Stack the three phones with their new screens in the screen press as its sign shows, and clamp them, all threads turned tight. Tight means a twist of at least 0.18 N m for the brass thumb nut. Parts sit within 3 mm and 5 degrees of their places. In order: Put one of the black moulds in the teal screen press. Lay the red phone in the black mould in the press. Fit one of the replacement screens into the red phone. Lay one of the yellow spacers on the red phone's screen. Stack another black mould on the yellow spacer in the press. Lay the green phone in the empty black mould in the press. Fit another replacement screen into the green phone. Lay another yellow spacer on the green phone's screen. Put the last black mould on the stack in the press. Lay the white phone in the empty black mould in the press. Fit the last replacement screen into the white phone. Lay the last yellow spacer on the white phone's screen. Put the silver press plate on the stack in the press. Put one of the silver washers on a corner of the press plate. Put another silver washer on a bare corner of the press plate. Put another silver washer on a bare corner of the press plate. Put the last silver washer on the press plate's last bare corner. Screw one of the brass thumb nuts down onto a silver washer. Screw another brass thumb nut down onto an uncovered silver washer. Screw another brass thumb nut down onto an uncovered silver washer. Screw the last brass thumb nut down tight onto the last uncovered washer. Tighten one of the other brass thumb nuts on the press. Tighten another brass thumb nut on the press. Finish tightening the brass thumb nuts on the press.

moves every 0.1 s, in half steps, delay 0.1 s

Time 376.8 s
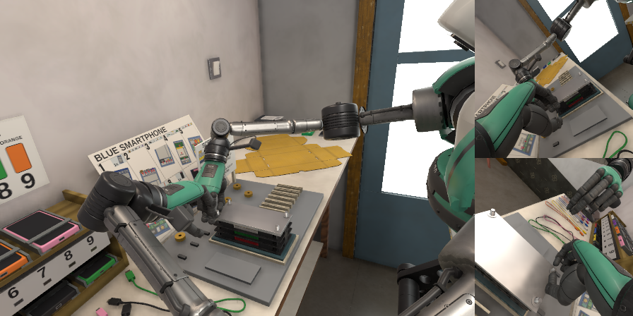C523 R478602402497600496467496406006t517532606i518562608m507544573r490541563l478540557e566559436 L476584365517594531453535419017t515469625i523437625m506437625r490459566l479461559e512574281

R511442514500502500500r500500502
R531436540502504499500r500500502l501500501e527476552
R550450566502506499500e547486572
R561468580501508497500e559496574
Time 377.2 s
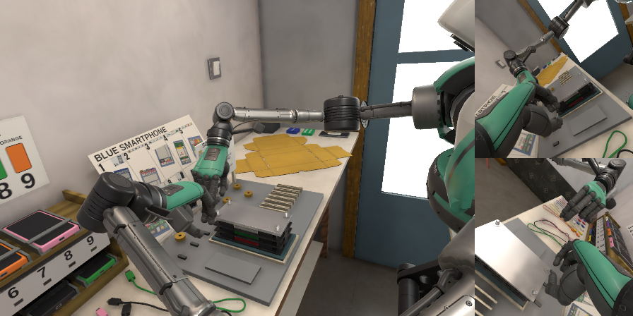C523 R482591406497600497466497406006t517532606i518562608m507543574r490541565l479540559e568555441 L476584365517594531453535419017t515469625i523437625m506437625r490459566l479461559e512574281

R557484573499508498500l500499501
R542492554499506498500
R524496532
hold
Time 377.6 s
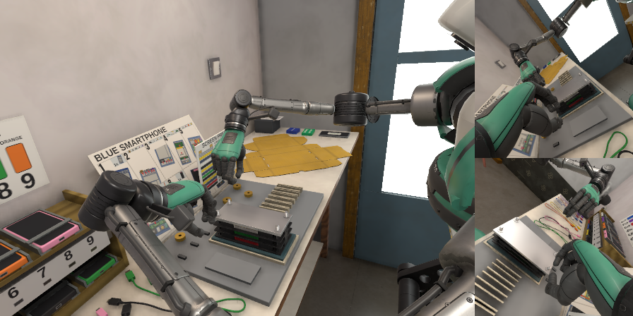C523 R492588420497600497461497408006t517532606i518562608m507543574r490541566l479539560e579556454 L476584365517594531453535419017t515469625i523437625m506437625r490459566l479461559e512573281

R501498502502500499500
hold
hold
Rt500499501i499501502
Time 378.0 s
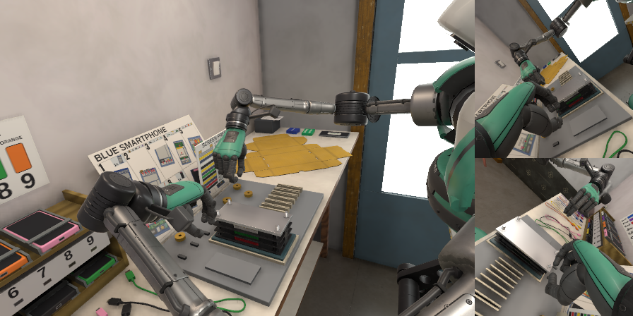C523 R492587421498600498461497408006t517532606i518562608m507543574r490541566l479539560e580556455 L476584365517594531453535419017t515469625i523437625m506437625r490459566l479461559e512574281

Rt501493509i498510511
Rt501477517i497526517
Rt499464516i498535513
Rt500465508i499530505
Rt498479500
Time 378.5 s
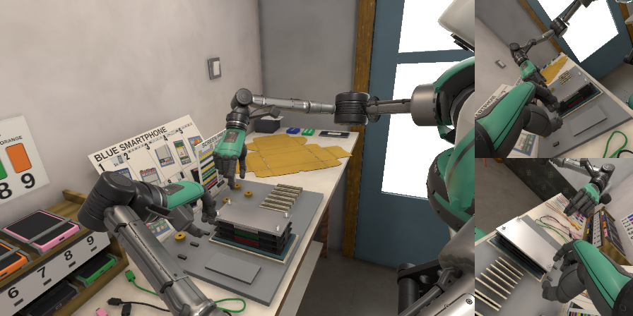C523 R492587421498600498461497408040t518511623i515587625m507543574r490541566l479539560e580556455 L476584365517594531453535419017t515469625i523437625m506437625r490459566l479461559e512573281

Rt498490498i500508498
hold
hold
hold
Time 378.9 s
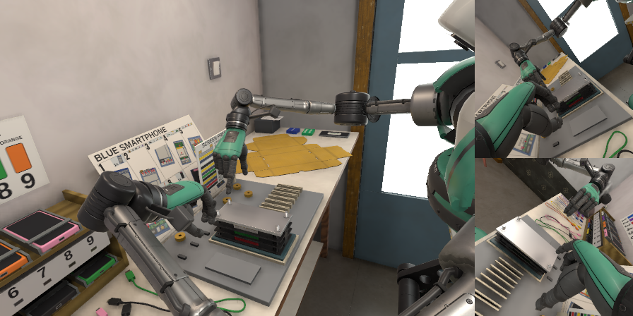C523 R492587421498600498461497408071t515488623i515605624m507543574r490541566l479539560e580556455 L476584365517594531453535419017t515469625i523437625m506437625r490459566l479461559e512573281

hold
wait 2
R506504525500502500500t500502501i500492502
R511506549500504500500t500508502i500486502
R518510580500508500500t500512501i500483501
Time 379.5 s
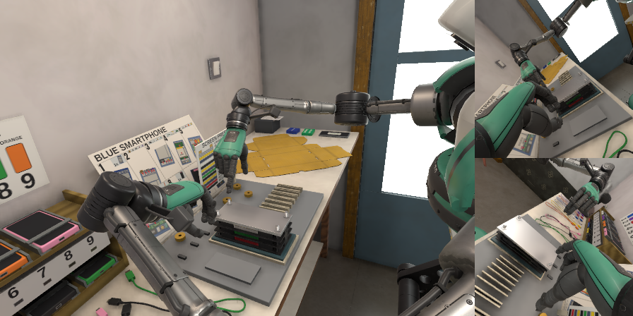C523 R493588424498600498460498408069t515488623i515601625m507543574r490541566l479539560e581556455 L476584365517594531453535419017t515469625i523437625m506437625r490459566l479461559e512573281

R521514600502510499500t500514501i500487500
R522526609502510499500i500488500e531498523
R522538601502510499500i500487500
R517564581502508499500t500503498i500487500
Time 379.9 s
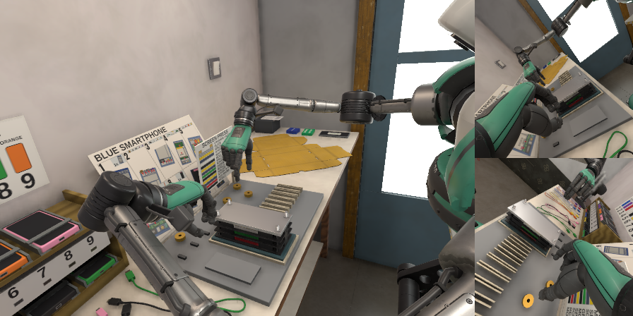C523 R497592443498600499454498411044t515504626i515583625m507543574r490541566l479539560e587556460 L476584365517594531453535419017t515469625i523437625m506437625r490459566l479461559e512574281

R513584555t500508499i500495500
R507584526502502499500t500510500i500496500
R502564511t500511500
R500534500t500507500i501500500
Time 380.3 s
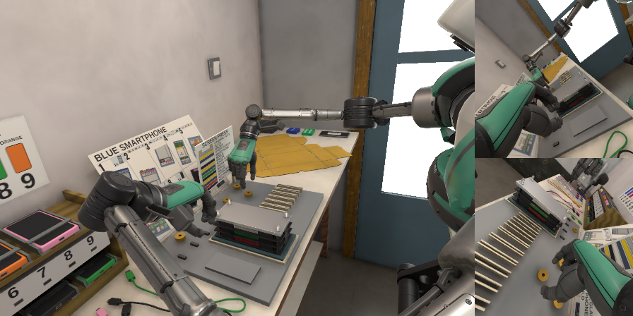C523 R499607454499600499451499413032t515512624i515574625m507543574r490541566l479539560e589561460 L476584365517594531453535419017t515469625i523437625m506437625r490459566l479461559e512574281

Rt500503500i501495500m500500499l500501499
Ri500499500m499500500
Rt500504500
R500502500t500503500i500499500
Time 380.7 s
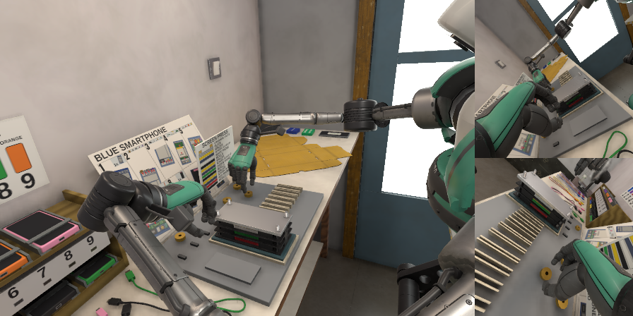C523 R499610454499600500451499413026t515517624i516571625m506543574r490541566l478539559e589563460 L476584365517594531453535419017t515469625i523437625m506437625r490459566l479461559e512574281

R500516500t500502500i500501500
R500528500t500502500i500499500
R500530500i499501500
R500522500
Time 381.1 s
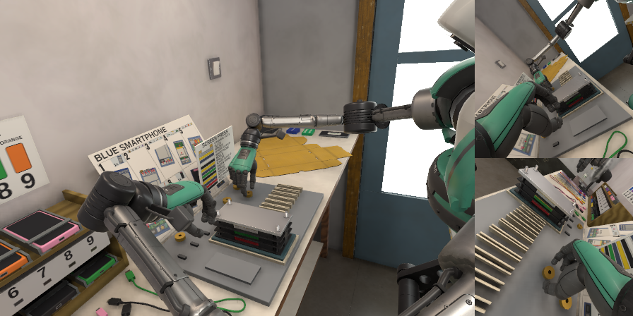C523 R499614454499600500451499413023t515520624i516571625m506543574r490541566l478540559e589564459 L476584365517594531453535419017t515469625i523437625m506437625r490459566l479461559e512574281

hold
hold
hold
R500500500t500503500i500498500
Rt500505500i500495500
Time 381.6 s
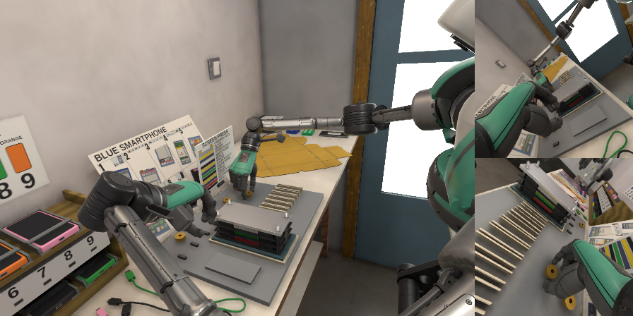C523 R499616454499600500451499413022t515521624i515572625m506543574r490541566l478540559e589565458 L476584365517594531453535419017t515469625i523437625m506437625r490459566l479461559e512574281

Rt500505500
Rt500505500i500495500
Rt500505500i500495500
Ri500495500
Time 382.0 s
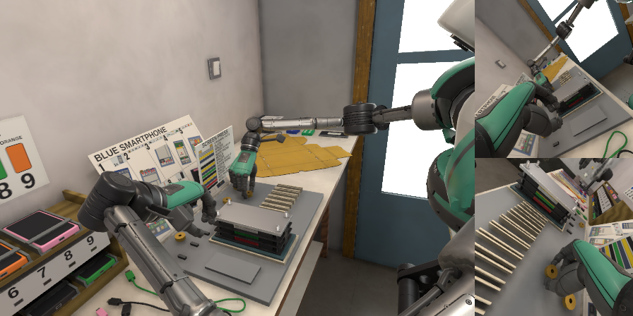C523 R499616454499600500451499413014t516526625i515568626m506543574r490541566l478540559e589565458 L476584365517594531453535419017t515469625i523437625m506437625r490459566l479461559e512574281

Rt500502499i500496499
Rt500507498i501492498m501500498r500500499l500500499
Rt501511497i502489497m501500497r500500497l501500497
Rt501512497m500500497
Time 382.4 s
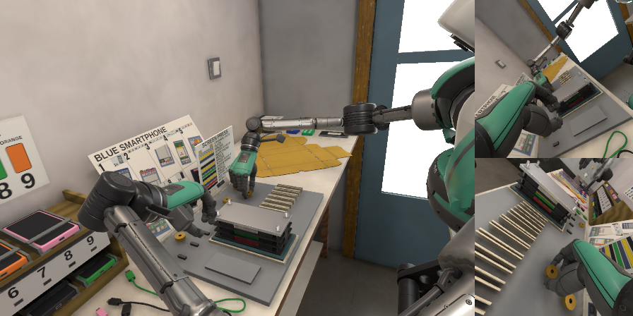C523 R499616454499600500451499413013t515527624i515566626m506543573r490541565l478540559e589565458 L476584365517594531453535419017t515469625i523437625m506437625r490459566l479461559e512574281

R500496500t501512497i501488497m500500497r500500497
R500484500m500500497r500500497l500500498
R500466500m500500497l500500498
R500436500m500500497r500500497l500500498e502470511
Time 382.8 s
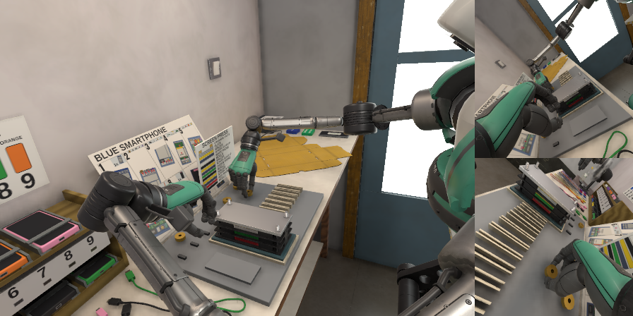C523 R499615454499600500451499413012t515528624i515566626m507544569r490541561l479540555e589565459 L476584365517594531453535419017t515469625i523437625m506437625r490459566l479461559e512574281

R501410497m500500497r500500497l500501498e504460514
R504392488498498501500e505458516
R512398474m500500497r500501498l500501498
R521424443499496498500
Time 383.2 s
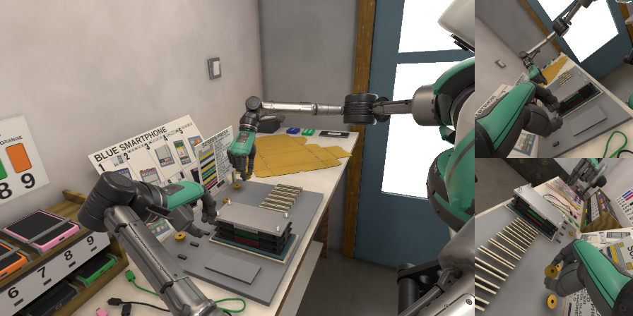C523 R499596452498600499452498412012t515528624i515566626m507544566r490540558l479541553e590558461 L476584365517594531453535419017t515469625i523437625m506437625r490459566l479461559e512574281

R533460412499492498500
R540486393500490500500m500501498r499501499l500501499
R543496390500490500500
R541500391499490498500e518508506
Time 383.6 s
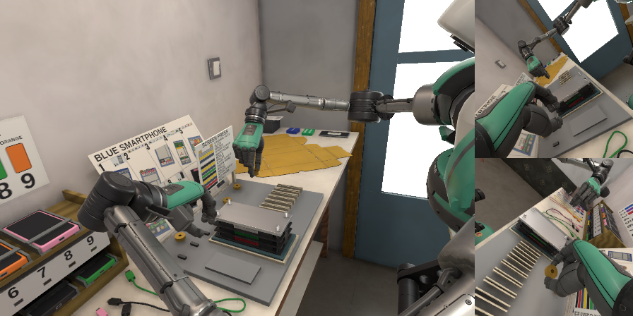C523 R506589434498600500457499410012t515528624i515566626m507544563r490542557l478541552e595557464 L476584365517594531453535419017t515469625i523437625m506437625r490459566l479461559e512574281

R540502389497490499500r500501499e509504504
R540500389498492501500
R543502390500492500500
R540500393499490498500
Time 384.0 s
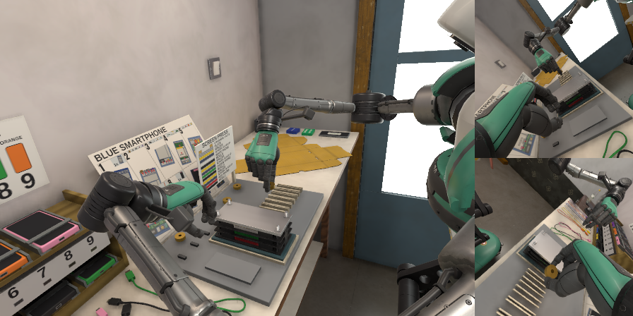C523 R515589412499600500462499407013t515528624i515566626m507545563r490543556l478542551e597559465 L476584365517594531453535419017t515469625i523437625m506437625r490459566l479461559e512574281

R537504403497490499500
R525516433
R512526467
R504520491
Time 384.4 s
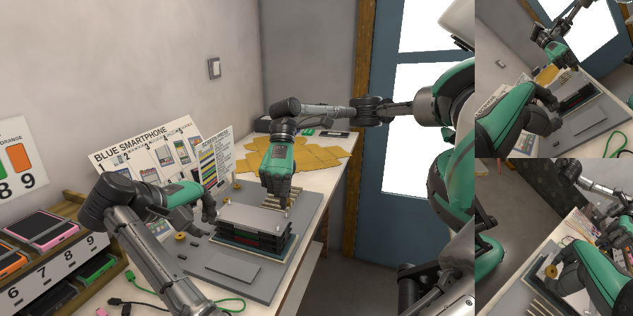C523 R521592395499600499467499406012t515528624i515566626m507545563r490543556l478542551e595561463 L476584365517594531453535419017t515469625i523437625m506437625r490459566l479461559e512574281

hold
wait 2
R501502502
R504506502
R501506502
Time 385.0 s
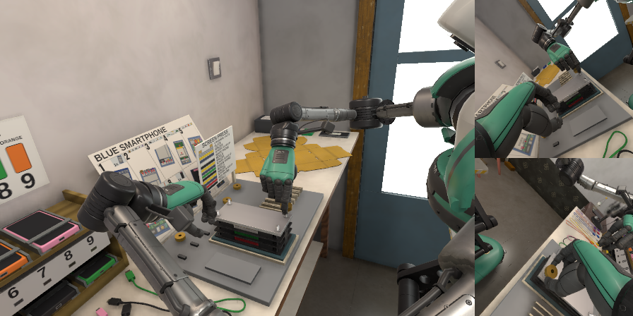C523 R521594394499600499467499406012t515528624i515566626m507545563r490543556l478542551e595562463 L476584365517594531453535419017t515469625i523437625m506437625r490459566l479461559e512574281

R500504500
R496502498
hold
R501500497
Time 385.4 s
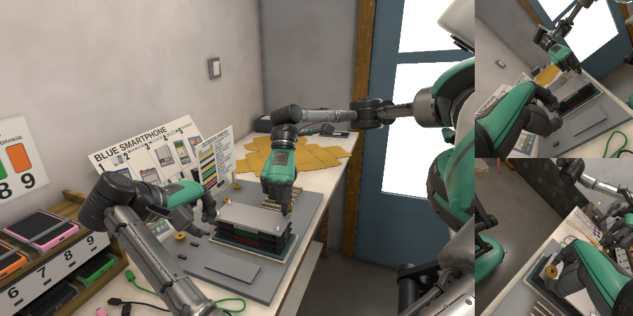C523 R521595394499600499467499406012t515528624i515566626m507545563r490543556l478542551e595563463 L476584365517594531453535419017t515469625i523437625m506437625r490459566l479461559e512574281

R503498498
R504498500
R502498503
R500500504
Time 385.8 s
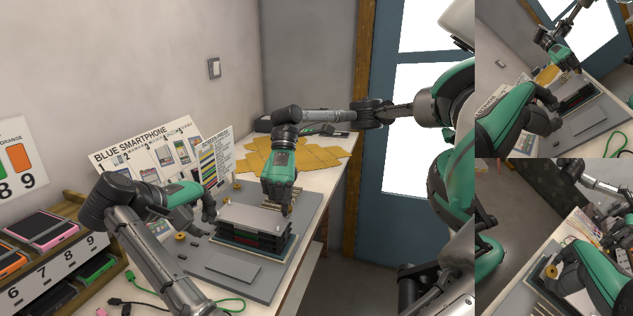C523 R521595394499600499467499406013t515528624i515565626m507545563r490543556l478542551e595563463 L476584365517594531453535419017t515469625i523437625m506437625r490459566l479461559e512574281

R498500504
R498500501
R499502498
hold
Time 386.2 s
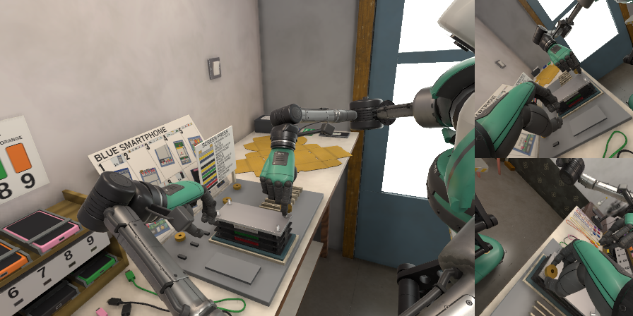C523 R521595395499600499467499406012t515528624i515566626m507545563r490543556l478542551e595563463 L476584365517594531453535419017t515469625i523437625m506437625r490459566l479461559e512574281

R502502499
hold
hold
Rt500511497
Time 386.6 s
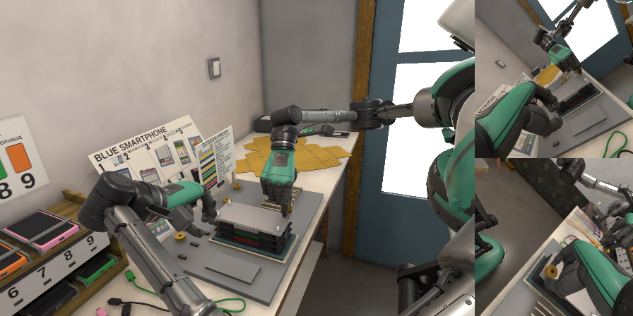C523 R521595394499600499467499406012t515528624i515566626m507545563r490543556l478542551e595563463 L476584365517594531453535419017t515469625i523437625m506437625r490459566l479461559e512574281

hold
hold
R500502500
R500504500
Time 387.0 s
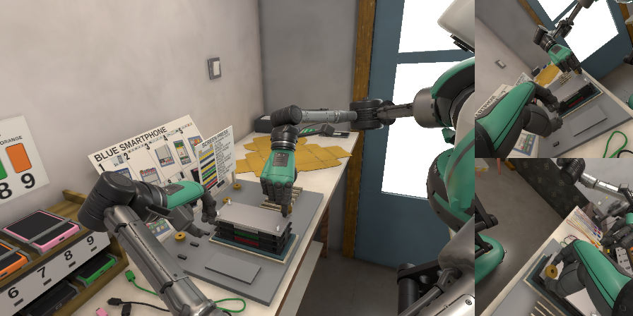C523 R521595394499600499467499406012t515528624i515566626m507545563r490543556l478542551e595563463 L476584365517594531453535419017t515469625i523437625m506437625r490459566l479461559e512574281

R502508499
R502506499
R500504500
hold
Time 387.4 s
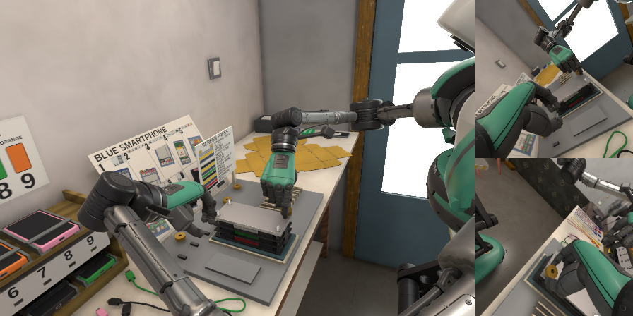C523 R521597394499600499467499406012t514528624i515566626m507545563r490543556l478542551e596564463 L476584365517594531453535419017t515469625i523437625m506437625r490459566l479461559e512574281

hold
Rt501509498i502491497
Rt500503499i500497499
Rt500499500i500501500
Rt500499500i500501500
Rt500498500i500502500
Rt500498500i500502500
Rt500497500i500503500
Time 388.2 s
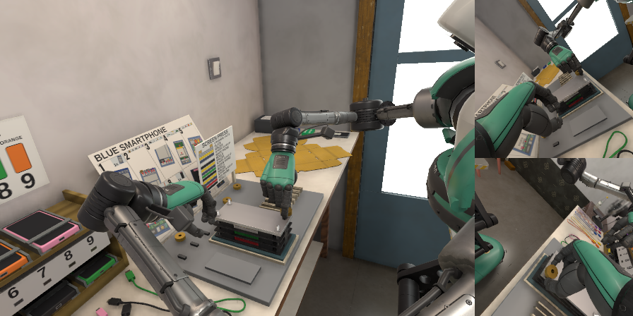C523 R521597394499600499467499406016t514525624i515568625m507545563r490543556l478542551e596564463 L476584365517594531453535419017t515469625i523437625m506437625r490459566l479461559e512574281

Rt500499500m500499503r500499502l500499501
R504500502m500499506r500497503l500500503
R512500509t501500500m500500507r500498506l500499504
R519500516m500500506r500499504
R507500519i500499500m500500502r500500503l501497504
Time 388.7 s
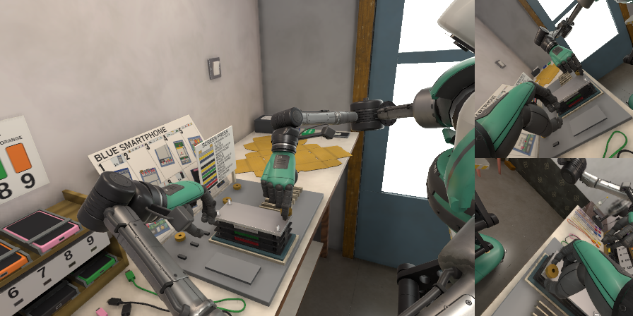C523 R522597395499600499467499406018t514524624i515571626m507544568r490540559l478541554e597564464 L476584365517594531453535419017t515469625i523437625m506437625r490459566l479461559e512574281

R487500522502500499500m500500502r500500502l501498503e496490500
R473500521i501491499m500500503r500500502l501499503
R469500519i501488498r500500502
R475502501i502487498r500500502
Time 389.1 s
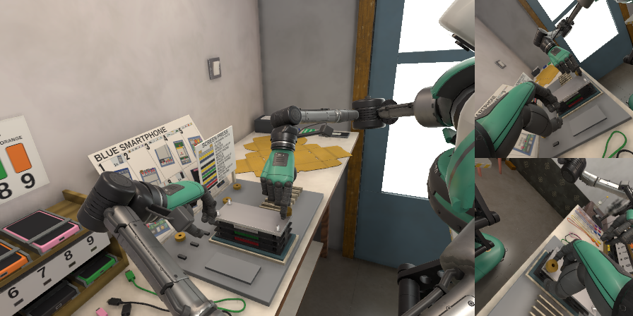C523 R521597398499600499467499406022t515524624i514579626m507544572r490540563l479539558e597563464 L476584365516594531453535419017t515469625i523437625m506437625r490459566l479461559e512574281

R483500480i502489498
R496498463
R509498457i499502501
R520498464i499505501r500500501l500500501
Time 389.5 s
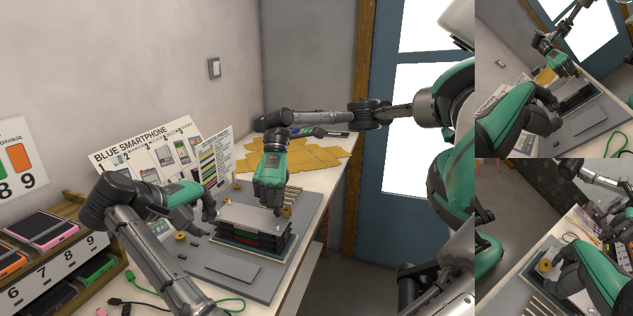C523 R517597396500600499467499406016t515524624i516565624m507544573r490540565l479539559e593563462 L476584365517594531453535419017t515469625i523437625m506437625r490459566l479461559e512574281

R527500474i499505501
R532500476
R534500479t506509500
R528500497t506513499
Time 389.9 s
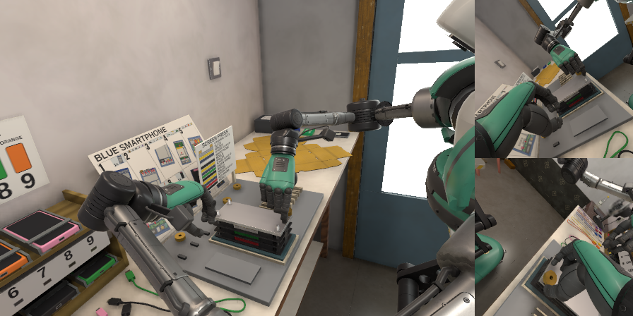C523 R521597391499600500467500406028t512514625i515570625m507544574r490540566l479539560e593564462 L476584366517594531453535419017t515469625i523437625m506437625r490459566l479461559e512574281

R517500520t503512499
R504500537t500503499
R493502542t499498500m500500501
R482500536t498496500
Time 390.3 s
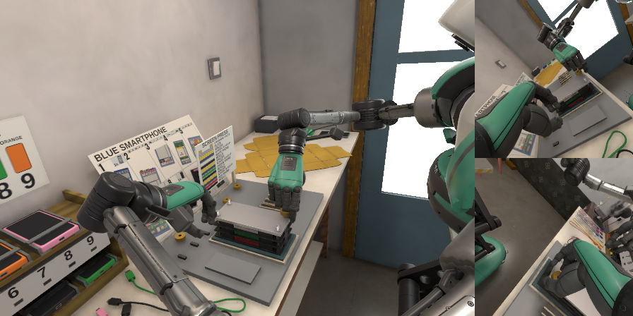C523 R525597393499600500467499406015t517527624i515570625m507544574r490540566l479539560e598564464 L476584365517594531453535419017t515469625i523437625m506437625r490459566l479461559e512574281

R473500526e492492498
R467500523
R468502520i500490499
R475502501i501489499
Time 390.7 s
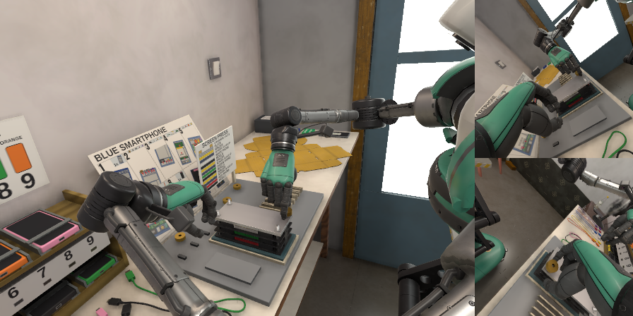C523 R521597398499600499467499405022t515524624i515578626m507544574r490540566l479539560e597563464 L476584365516594531453535419017t515469625i523437625m506437625r490459566l479461559e512573281

R485498479i501490499
R496498463i500496500
R507498458i500501500
R520500464i500503500
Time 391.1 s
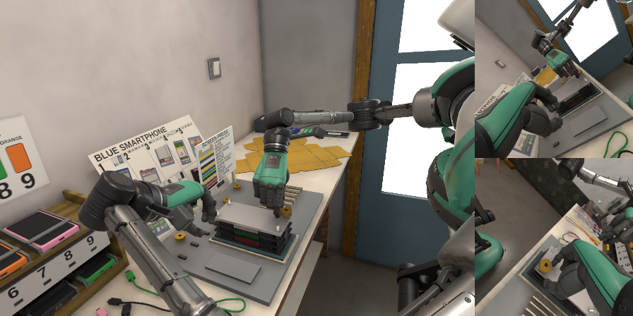C523 R517597396500600499467499406017t515523624i515566625m507544574r490540566l479539560e593563462 L476584365517594531453535419017t515469625i523437625m506437625r490459566l479461559e512573281

R527500474
R533500477t504506500
R532500480t505510500
R527500498t505513500
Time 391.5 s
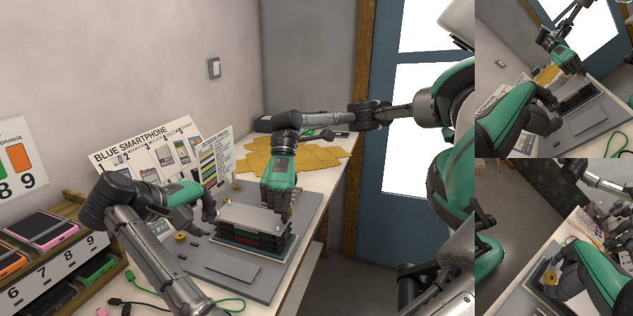C523 R521597391499600500467500406027t512514625i516569625m507544574r490540566l479539560e594564462 L476584366517594531453535419017t515469625i523437625m506437625r490459566l479461559e512573281

R517500520t502511499
R504500537t501504499
R493500542t499498500
R482500536
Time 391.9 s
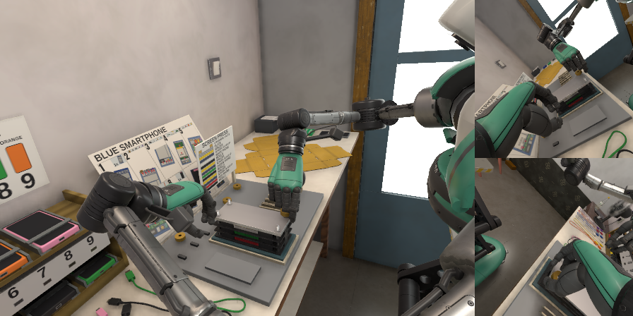C523 R525597393499600500467499406014t517528624i516569625m507544574r490540566l479539560e598564464 L476584365517594531453535419017t515469625i523437625m506437625r490459566l479461559e512573281

R475500525i499500500e492492498
R467500523t499498500e486492497
R468502520i499491499e482494494
R473502502i501489499
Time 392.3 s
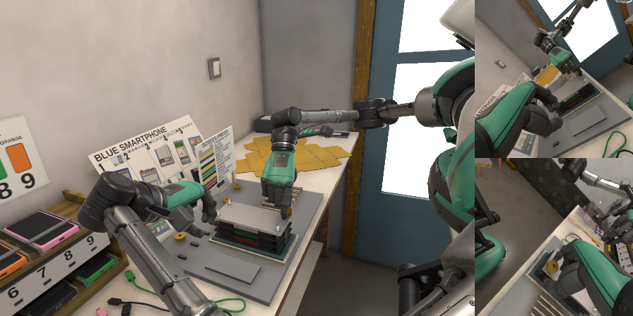C523 R521597398499600499467499405022t516524624i514578626m507544574r490540566l479539560e597563464 L476584365516594531453535419017t515469625i523437625m506437625r490459566l479461559e512573281

R483500480i501491499
R498498462i501497500
R509498457i500501500
R519498462i500503500
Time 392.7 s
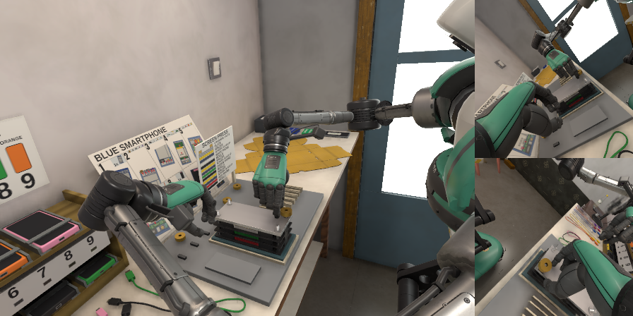C523 R517597396500600499467499406017t515523624i515567625m507544574r490540566l479539560e593563462 L476584365517594531453535419017t515469625i523437625m506437625r490459566l479461559e512574281

R524500474i500502500
R520500483t504506500
R513500490t506511500
Rt506513499
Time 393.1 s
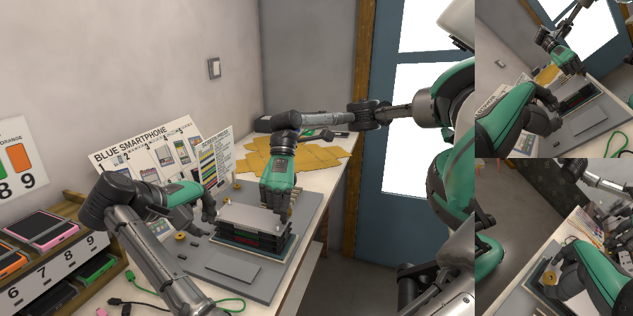C523 R520597391499600500467500406028t511514625i515570625m507544574r490540566l479539560e593563462 L476584366517594531453535419017t515469625i523437625m506437625r490459566l479461559e512574281

Rt505515498
Rt503516498
Rt500517497
Rt498517497
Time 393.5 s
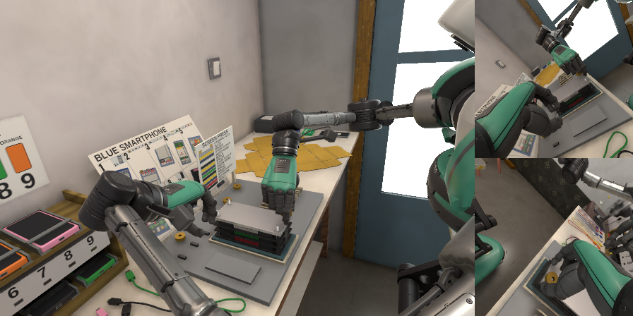C523 R521597390500600500467500406025t519517625i515570625m507544574r490540566l479539560e593564462 L476584365516594531453535419017t515469625i523437625m506437625r490459566l479461559e512574281

Rt496517497
Rt495517497
Rt494516497
Rt492516497
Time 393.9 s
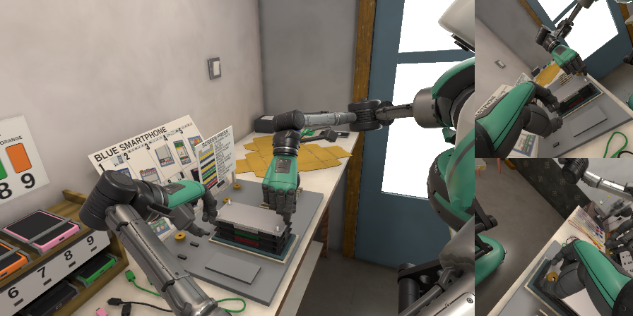C523 R522598391500600500467500406020t521521625i515570625m507544574r490540566l479539560e594564462 L476584365516594531453535419017t515469625i523437625m506437625r490459566l479461559e512574281

Rt491516496
Rt490516496
R491498496t489515496
Rt488515496
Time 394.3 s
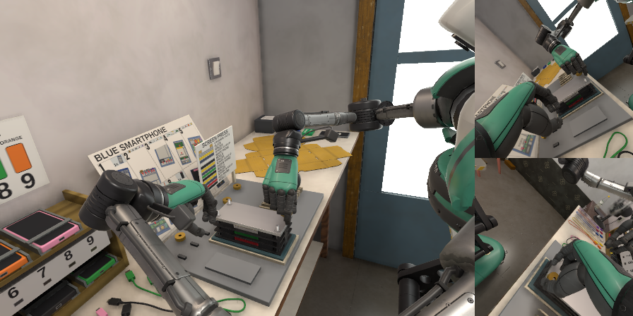C523 R522598390500600500467500406019t521523625i515570625m507544574r490540566l479539560e594564462 L476584365516594531453535419017t515469625i523437625m506437625r490459566l479461559e512574281

R491498496t488515496
R501498490t487515496
R511498487t486515495
R514498501t487515495
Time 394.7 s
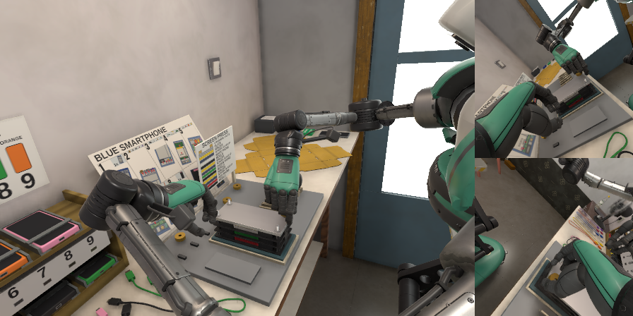C523 R524598390500600500467500406017t517525624i515570625m507544574r490540566l479539560e594564462 L476584365516594531453535419017t515469625i523437625m506437625r490459566l479461559e512574281

R511498522
R501498539t492504498
R489498544t493497500
R476498541t494493501
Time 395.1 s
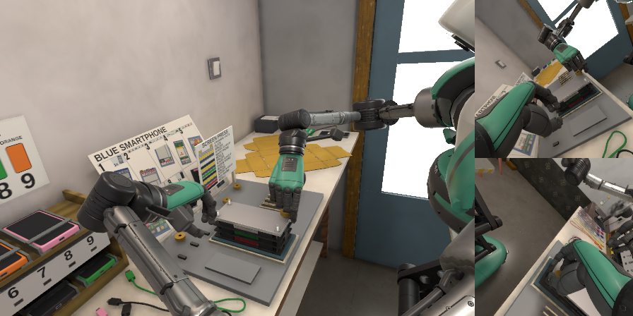C523 R526598392500600500467499406003t512538621i515570625m507544574r490540566l479539560e598564464 L476584365516594531453535419017t515469625i523437625m506437625r490459566l479461559e512574281

R471500529t497493502
R466500525t505491503
R469500522t508492503i499492500
R474500504i500490499e480492491
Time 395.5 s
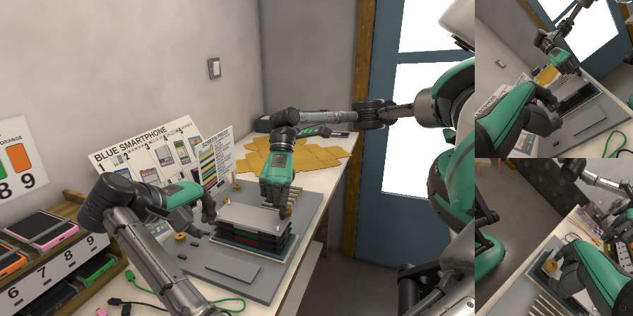C523 R520597398499600499467499406017t509528623i515577626m507544574r490540566l479539560e597564464 L476584365517594531453535419017t515469625i523437625m506437625r490459566l479461559e512574281

R482500483t504497500i500491499
R495498465t502498500
R507500458t501499500i500501500
R518500463
